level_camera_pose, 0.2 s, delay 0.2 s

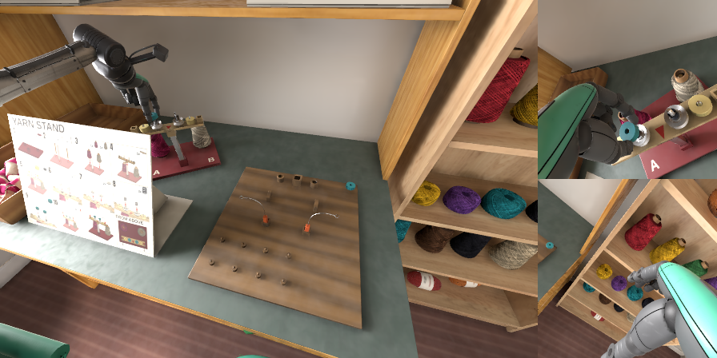R 428 73 139, -1 100 0, 21 0 98, 96, tips 15 -12 123, 21 106 124, 4 106 125, -13 107 122, -28 104 102. L -344 291 579, 1 100 1, 33 0 -94, 5, tips 4 -35 124, 25 -63 125, 7 -45 70, -10 -42 63, -22 -41 56. Base. Head 12 39. Camera 508, -1 70 72, 100 2 0
R607518285499600500521500598096t500500500i500500500m500500500r500500500l500500500 L414573395501600501533500406005t500500500i500500500m500500500r500500500l500500500 B500500500 E500500

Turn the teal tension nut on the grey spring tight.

Lt493501500i507499500l501500499 E501500
